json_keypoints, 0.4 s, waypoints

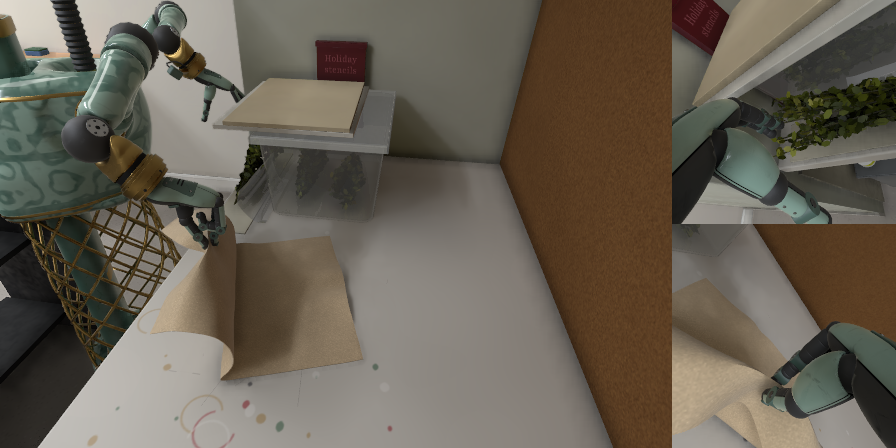R 220 -544 131, 10 -8 -99, 96 -27 11, 0, tips 12 29 105, 15 40 105, 5 38 53. L 325 -55 147, 0 0 -100, -100 0 0, 81, tips 13 10 103, 18 -89 104, 3 -89 105. Camera 204 -1045 482, 32 76 -57, 92 -39 1
{"right": {"points": [208.5, -534.6, 249.8, 210.5, -540.9, 129.6, 229.6, -546.4, 131.9], "thumb": [12.4, 28.7, 104.5], "index": [14.7, 40.4, 104.7], "middle": [5.3, 37.9, 52.6]}, "left": {"points": [324.8, -55.1, 267.4, 274.3, -54.9, 147.5, 374.9, -54.7, 147.4], "thumb": [12.7, 10.3, 103.3], "index": [17.8, -89.0, 104.3], "middle": [3.5, -89.5, 105.3]}}

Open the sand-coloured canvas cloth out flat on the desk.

{"right": {"points": [264.7, -554.9, 209.6, 279.2, -561.4, 90.3, 298.3, -566.9, 94.6], "thumb": [14.5, 47.6, 97.5], "index": [17.8, 22.3, 95.7], "middle": [5.3, 37.9, 52.5]}, "left": {"points": [324.8, -55.7, 267.4, 274.2, -55.3, 147.5, 374.8, -55.1, 147.3]}}
